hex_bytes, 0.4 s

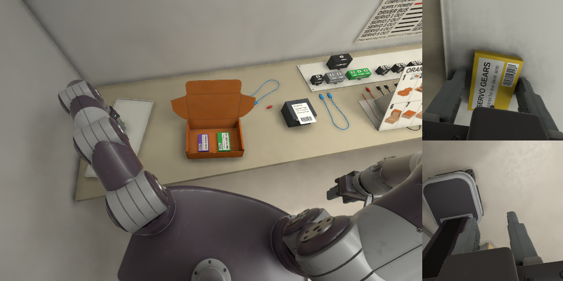R 407 637 144, 1 100 0, 98 -1 -22, 38. L -468 811 516, 1 100 0, 98 -1 -18, 69. Base. Camera 827, 0 88 48, 100 0 0

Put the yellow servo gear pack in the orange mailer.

8008008008008008009797FE7FE7FF7F97F88008A8800800800
